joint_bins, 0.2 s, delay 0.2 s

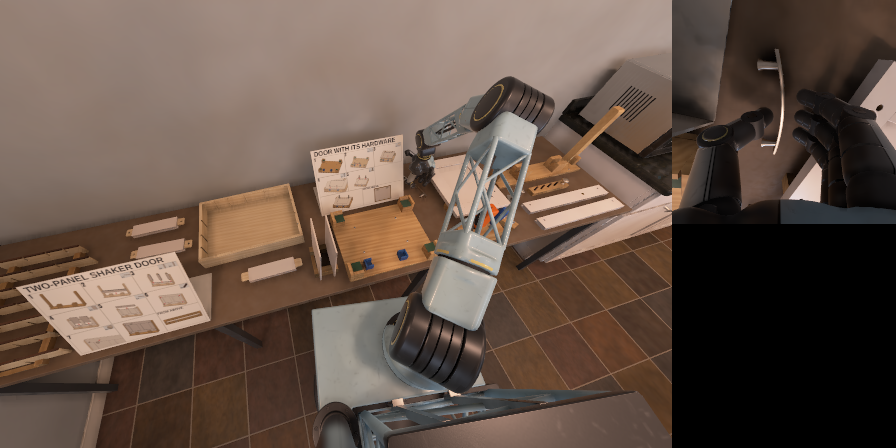R joints 34 62 20 80 -38 39 68, 804 -327 37, 6 -13 -99, 45 -88 14, 28, tips 0 -27 176, 30 25 178, 0 25 178, -30 25 178. Torso joints 563. Base. Head -8 56. Camera 11 193 922, 56 -7 -83, -13 -99 0

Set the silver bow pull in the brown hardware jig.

128 129 127 127 128 127 128 30 128 130 129 128 127 128 128 127 128 128 127 128 128 128 128 128 128 128
